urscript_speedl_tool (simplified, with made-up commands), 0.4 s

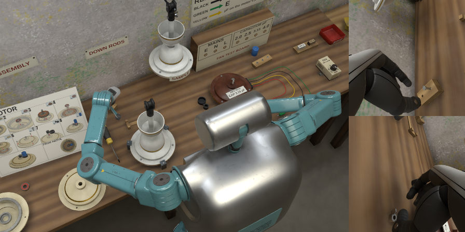R 264 1574 998, 4 96 29, -95 -6 31, 13, tips 17 27 107, 17 67 108, 6 43 74. L -268 1460 993, -31 94 15, -42 1 -91, 13, tips 15 -27 124, 15 -67 125, 6 -43 74. Base. Camera 2452, 1 84 53, 100 -1 0

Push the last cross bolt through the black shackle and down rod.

right: speedl(in_tool([-0.007, -0.031, 0.029, 0.16, 0.04, 0.15]), a=5)
right: rq_move(221)
right: set_thumb([0.000, 0.000, 0.000])
right: set_index([0.000, 0.000, 0.000])
right: set_middle([0.000, 0.000, 0.000])
left: speedl(in_tool([-0.003, -0.098, 0.144, -0.32, 0.04, -0.71]), a=5)
left: rq_move(219)
left: set_thumb([0.000, 0.000, 0.000])
left: set_index([0.000, 0.000, 0.000])
left: set_middle([0.000, 0.000, 0.000])
set_base([0.000, 0.000, 0.000])
